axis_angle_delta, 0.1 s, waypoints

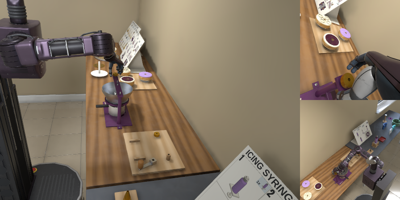R 460 165 201, 1 0 -100, 79 62 1, 50, tips 13 8 105, 20 70 105, 5 71 105, -8 34 52, -18 33 47. Base. Camera 364 -1036 707, 22 85 -48, 97 -20 10

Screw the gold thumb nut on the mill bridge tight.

position: 1.4 1.8 0.5; gripper: 5.1; thumb: 0.0 -0.1 0.0; index: 0.0 0.0 0.0; middle: 0.0 0.0 0.0; ring: 0.0 0.0 0.3; little: 0.0 0.0 0.2
base: 0.0 0.0 0.0
